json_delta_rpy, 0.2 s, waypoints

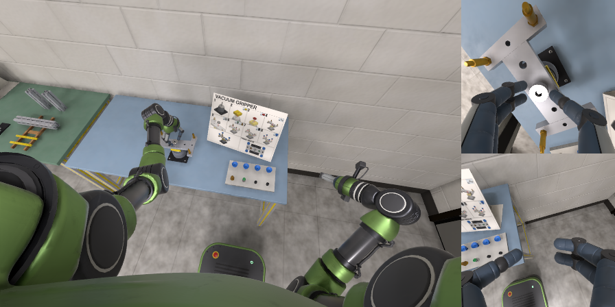R 443 -329 332, 59 -13 -80, -20 -98 1, 44, tips 0 -31 129, 12 30 131, -12 30 131. L 629 421 137, -12 9 -99, 80 -59 -15, 34, tips 0 26 145, 12 -25 146, -12 -25 147. Base. Camera 101 13 969, 51 9 -85, 18 -98 0

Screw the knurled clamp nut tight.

{"right": {"position": {"x": 0.3, "y": 0.2, "z": 0.0}, "rotation": {"roll": 0.3, "pitch": -0.4, "yaw": 0.7}, "thumb": {"thumb_x": 0.0, "thumb_y": 0.2, "thumb_z": 0.0}, "index": {"index_x": 0.0, "index_y": 0.1, "index_z": -0.1}, "middle": {"middle_x": 0.0, "middle_y": 0.1, "middle_z": -0.1}}, "left": {"position": {"x": 1.7, "y": 0.5, "z": -4.2}, "rotation": {"roll": -0.2, "pitch": -0.7, "yaw": 46.9}, "grip": 0.24, "thumb": {"thumb_x": 0.0, "thumb_y": -4.0, "thumb_z": 0.0}, "index": {"index_x": 0.0, "index_y": 4.0, "index_z": 0.0}, "middle": {"middle_x": 0.0, "middle_y": 5.0, "middle_z": 0.0}}, "base": {"forward": -0.2, "left": -0.4, "turn_left": 0.0}}
